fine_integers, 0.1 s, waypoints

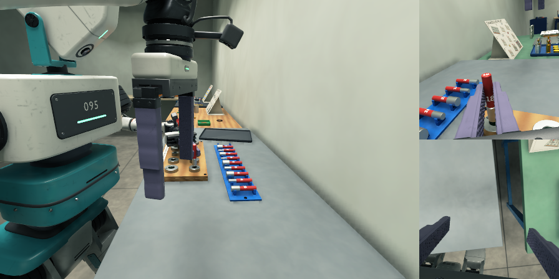R 420 -160 225, 0 0 -100, 0 -100 0, 128. L 342 264 93, 64 -76 -14, -77 -64 0, 14. Base. Camera 534 -454 367, -18 94 -29, 98 19 2
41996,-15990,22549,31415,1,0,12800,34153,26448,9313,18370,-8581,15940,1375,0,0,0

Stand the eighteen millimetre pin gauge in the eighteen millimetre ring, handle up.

41981,-15990,22558,31415,1,1,12800,34188,26243,8921,18490,-8464,15897,700,-37,1,-9
